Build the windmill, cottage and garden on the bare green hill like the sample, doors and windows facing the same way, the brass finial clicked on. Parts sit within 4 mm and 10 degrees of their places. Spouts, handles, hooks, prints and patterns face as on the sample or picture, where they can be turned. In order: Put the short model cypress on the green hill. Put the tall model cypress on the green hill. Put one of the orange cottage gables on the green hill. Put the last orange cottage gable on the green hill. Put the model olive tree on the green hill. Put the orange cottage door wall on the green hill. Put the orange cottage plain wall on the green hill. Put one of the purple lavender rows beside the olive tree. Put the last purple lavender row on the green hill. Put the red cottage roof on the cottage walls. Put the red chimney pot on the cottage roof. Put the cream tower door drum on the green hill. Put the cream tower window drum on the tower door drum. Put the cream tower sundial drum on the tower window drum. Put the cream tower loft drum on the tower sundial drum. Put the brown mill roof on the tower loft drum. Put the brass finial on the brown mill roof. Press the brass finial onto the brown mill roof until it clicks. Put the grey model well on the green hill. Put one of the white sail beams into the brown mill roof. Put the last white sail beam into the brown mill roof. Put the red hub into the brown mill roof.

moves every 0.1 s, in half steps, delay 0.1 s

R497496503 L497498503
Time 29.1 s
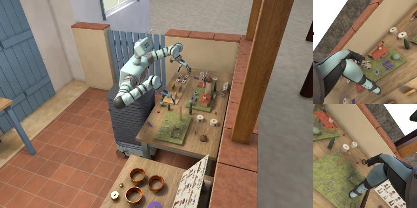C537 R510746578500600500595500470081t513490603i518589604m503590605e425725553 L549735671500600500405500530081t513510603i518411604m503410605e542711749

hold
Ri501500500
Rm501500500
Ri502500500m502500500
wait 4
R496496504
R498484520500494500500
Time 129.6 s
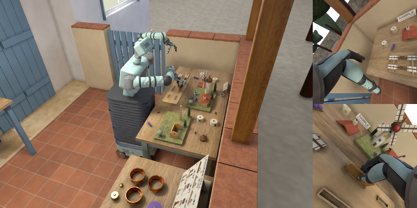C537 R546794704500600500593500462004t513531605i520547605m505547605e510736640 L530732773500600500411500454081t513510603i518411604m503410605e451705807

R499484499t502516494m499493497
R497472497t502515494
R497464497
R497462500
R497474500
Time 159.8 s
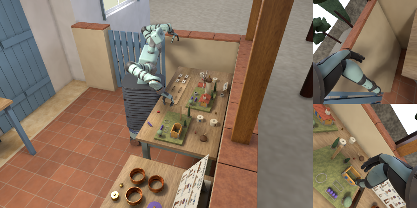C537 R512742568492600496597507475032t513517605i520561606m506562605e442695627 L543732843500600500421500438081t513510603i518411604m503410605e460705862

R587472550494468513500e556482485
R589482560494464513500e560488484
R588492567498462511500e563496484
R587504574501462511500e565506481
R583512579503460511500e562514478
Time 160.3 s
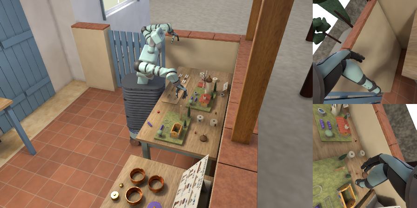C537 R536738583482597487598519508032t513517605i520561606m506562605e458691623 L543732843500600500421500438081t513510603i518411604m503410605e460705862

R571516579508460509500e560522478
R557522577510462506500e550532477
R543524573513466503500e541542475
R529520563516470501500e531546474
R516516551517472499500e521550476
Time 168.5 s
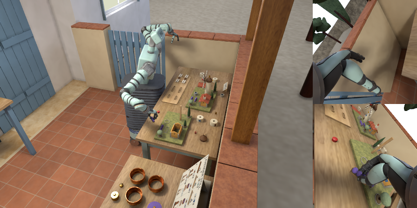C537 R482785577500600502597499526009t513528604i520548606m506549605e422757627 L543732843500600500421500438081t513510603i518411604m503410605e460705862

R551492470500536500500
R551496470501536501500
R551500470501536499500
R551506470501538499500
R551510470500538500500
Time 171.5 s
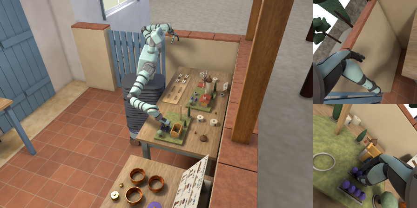C537 R507797561504600505592499461009t512528604i520548606m506549605e437765620 L543732843500600500421500438081t513510603i520411604m505410605e460705862

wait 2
Rt503509498i499493498m499497499
Rt501503499i500498499m500499499
Rt500499500i500501500m500501500
Rt500499500i499502500m500502500
Rt500498500i499502500m500502500
Rt500498500i500502500m500503500
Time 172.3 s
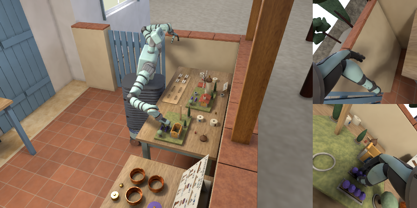C537 R507798561504600505592499461012t512526605i520550606m505551605e437765620 L543732843500600500421500438081t513510603i520411604m506410605e460705862

Rt500495499i500506499m500506500
Rt500496500i500507499m500505500
Rt500498500
Ri500503500
R497494500t501498500i500503500m500503500 L500496500
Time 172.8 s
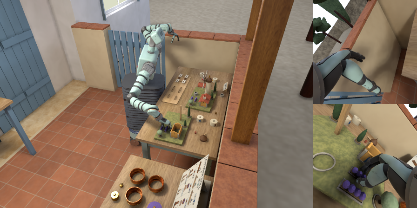C537 R507798561504600505592499461023t512521604i520557605m505557605e437765620 L543732842500600500421500438081t513510603i520411604m506410605e460705862

R497484500 L510486485e528496511
R497472500 L522480469497504500500e554494521
R499456499t500499500 L540492450493512499500e571492523
R497442500 L553510435487516497500t500498501i500502501m500503500e584494523
R496426499 L557522427484520497500t500494502i500506502
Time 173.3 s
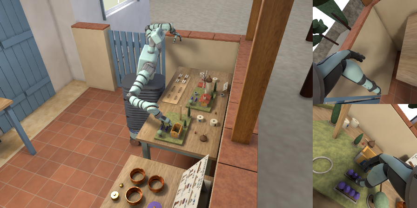C537 R506791560504600505592499461027t513520604i520559605m505559605e436762619 L550730833501600497418499443081t513510603i520411604m506410605e470703866

R496414499e501456484 L555528429484522497500t500498501i500504501m500502500
R497416500e505462486 L553532432484520497500t500494502i500503501m500503501
R497422500e503458487 L553532432484520497500t500479503i500510502m500512501
R497438500 L553534432484520497500t500497500i500503500m500505500
R499458501 L550534432484520497500t500488501i500505501m500505500
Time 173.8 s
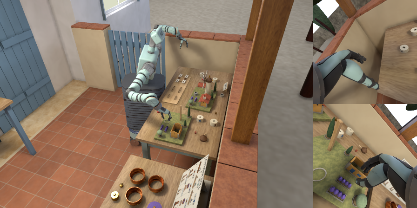C537 R506769560504600505592499461028t513519604i520559605m505559605e436750616 L566739812500598482408493460065t513497607i520420607m505419606e495704869

R497478500 L550536432484520497500t500509498i500495498m500500499
L551536433484520497500t500503498i500500498m500503499
L550536435484520497500
L550536435486520495500t500500499i500503500m500505500
L553538435486520495500t500496500i500505500
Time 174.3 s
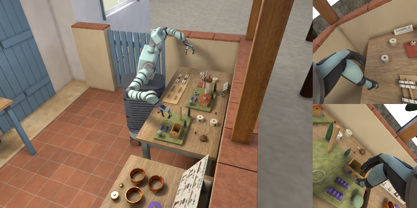C537 R506766560504600505592499461028t513519604i520559605m505559605e436747615 L580749793497595469403490480065t513500605i520421605m505423605e517710866

L553538435484520497500t500485501i500509501m500507500
L550538435483520495500t502466496i499518500m500515498
L550538435484520494500t500498500i500502500m500504500
L550538435486520495500t500498499i500504499m500503500
L552540436486520495500t499510500i501499499
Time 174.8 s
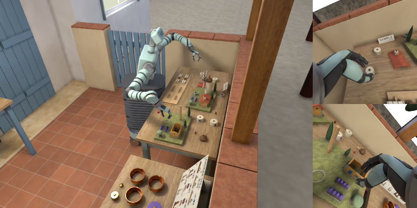C537 R506766560504600505592499461028t513519604i520559605m505559605e436747615 L594760773491590457400491501036t514481605i519433606m505434605e536723859

L550540435484518497500i501502500
L550540435484518497500t499501500i501502500m500502500
L551542433484520494500t500496500i500502500m500501500
L550544432484520494500t501486498i499506499m500505499e541554442
L548546431484520497500t500498500i500501500m500501500
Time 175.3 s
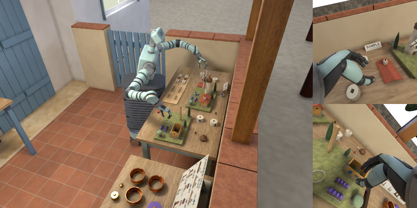C537 R506766560504600505592499461028t513519604i520559605m505559605e436747615 L608772753484583447402494521037t513485604i520435605m505435605e550738845

L550550429484520497500t500503500
L543550431487516494500i500499501m500499501
L533550436491512495500
L520542451494506498500
L508532467
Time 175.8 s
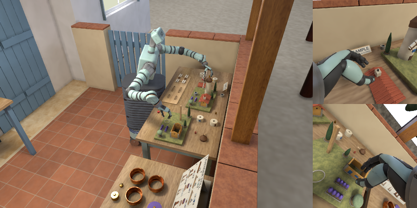C537 R506766560504600505592499461028t513519604i520559605m505559605e436747615 L619786733476577441407499536036t513485604i520436606m505436605e559753826

L502516486
hold
hold
L499498501
L499500499i500501500
L495512490t500496500i500503499m500502499
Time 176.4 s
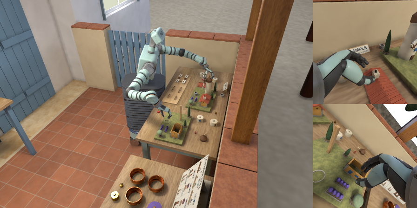C537 R506766560504600505592499461028t513519604i520559605m505559605e436747615 L619790730476577440407500536036t513485604i520437606m505436605e559756821

L491524484t500498501i500503500m500502500
L490524481t500498500i500502500
L492520485t500494499i500504499m500503499
L492516488t500497500i500503500m500504500
L494512492t500497500i500502500m500501500
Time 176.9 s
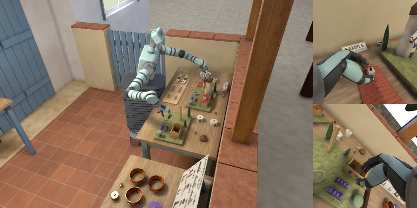C537 R506766560504600505592499461028t513519604i520559605m505559605e436747615 L618796725476577440407500536030t513482604i520440605m505438605e559759817

L496506496t500501501m500500501
Lt500498500i500501500m500501500
Lt500493498i500504499m500504499
Lt500497500i500502500m500505500
Lt499497500i500504500
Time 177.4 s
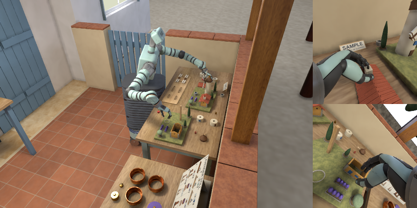C537 R506766560504600505592499461028t513519604i520559605m505559605e436747615 L617798724477577440407500536023t513478604i520443605m505441605e559760816

Lt499503501m500504501
Li500504500m500505500
Lt500503500i500504500m500505500
Li500504500m500505500
Li500505500m500505500
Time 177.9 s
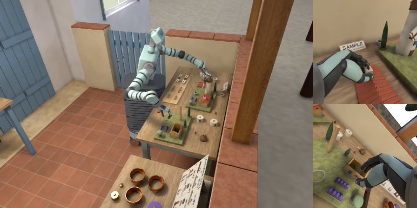C537 R506766560504600505592499461028t513519604i520559605m505559605e436747615 L617798724477577440407500536018t512478604i520448605m505448605e559760816

Li500505500m500506500
Li500505500m500500499
Lt500495500i500501500m500502499
Lt501489498i499502499m500503498
Lt501484496i499504497m499506497
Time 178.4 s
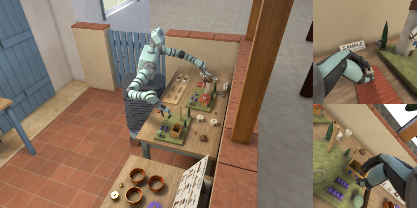C537 R506766560504600505592499461028t513519604i520559605m505559605e436747615 L617798724477577440407500536016t512481605i520453606m506452605e559760816

L499494501t501485496i499506497m499507497
L499484501t501485496i499507497m499508497
L499472501
L496464502
L496462502t502485496
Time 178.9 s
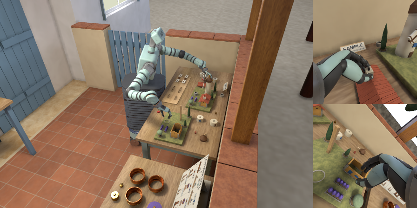C537 R506766560504600505592499461028t513519604i520559605m505559605e436747615 L618795724477577440407500536013t512478604i520452605m505452605e559759817

L497474503
L499488501
hold
hold
L497476503
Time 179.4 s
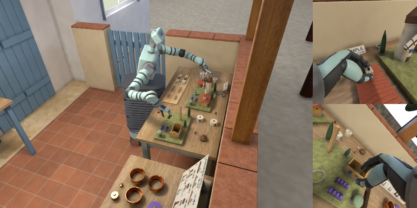C537 R506766560504600505592499461028t513519604i520559605m505559605e436747615 L617790724477577440407500536013t512478604i520452605m505452606e560756817

L497452503
L496430502
L499412501
L499404501
L497400503
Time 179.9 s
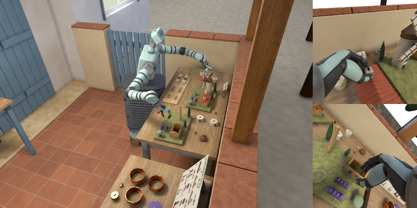C537 R506766560504600505592499461028t513519604i520559605m505559605e436747615 L617776724477577440407500536013t512478604i520453605m505452606e562749818

L496400502
L497400500e508442491
L499400501e506440490
L497400503
L497400503
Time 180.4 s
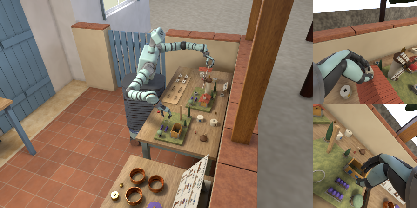C537 R506766560504600505592499461028t513519604i520559605m505559605e436747615 L617749723477577440407500536013t512478604i520453605m505452606e564733818

L497400503
L499406501
L497414500
L496432502
L497454503
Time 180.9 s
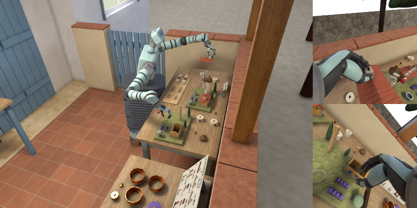C537 R506766560504600505592499461028t513519604i520559605m505559605e436747615 L617724723477577440407500536013t512478604i520453605m505452606e564719813

L497476503
L497490503
hold
hold
hold
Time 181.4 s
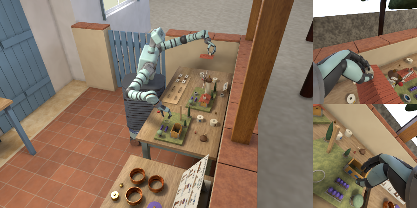C537 R506766560504600505592499461028t513519604i520559605m505559605e436747615 L617718723477577440407500536013t512478604i520453605m505452606e564716812

hold
hold
Li498506498m500508496
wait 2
B500498499
B500493497
B500486494
